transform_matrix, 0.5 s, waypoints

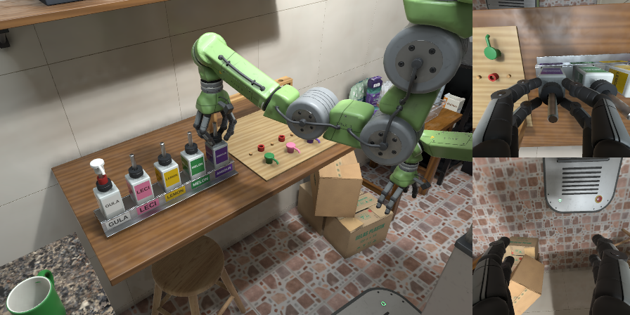R 251 -187 713, 0 0 -100, 0 100 0, 126, tips 18 -74 147, 18 74 147, -18 74 147, -18 -74 147. L 529 382 1048, 0 0 -100, -2 100 0, 31, tips 19 24 147, 18 -23 146, -18 -23 146, -18 23 147. Base. Camera -244 773 1584, 70 -41 -58, -53 -85 -3
right matrix: -1.000 0.000 -0.002 0.251 0.000 1.000 -0.001 -0.187 0.002 -0.001 -1.000 0.713; gripper: 0.126; thumb: 0.018 -0.074 0.147; index: 0.018 0.074 0.147; middle: -0.018 0.074 0.147; ring: -0.018 -0.074 0.147
left matrix: -1.000 -0.022 -0.002 0.529 -0.022 1.000 0.001 0.382 0.002 0.001 -1.000 1.048; gripper: 0.031; thumb: 0.019 0.024 0.147; index: 0.018 -0.023 0.146; middle: -0.018 -0.023 0.146; ring: -0.018 0.023 0.147
base: 0.000 0.000 0.000

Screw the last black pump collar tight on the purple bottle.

right matrix: -1.000 0.000 -0.001 0.251 0.000 1.000 0.000 -0.187 0.001 0.000 -1.000 0.713
left matrix: -0.728 -0.686 -0.002 0.529 -0.686 0.728 0.002 0.382 0.000 0.003 -1.000 1.047; gripper: 0.026; thumb: 0.019 0.021 0.147; index: 0.018 -0.022 0.147; middle: -0.018 -0.021 0.146; ring: -0.018 0.021 0.147
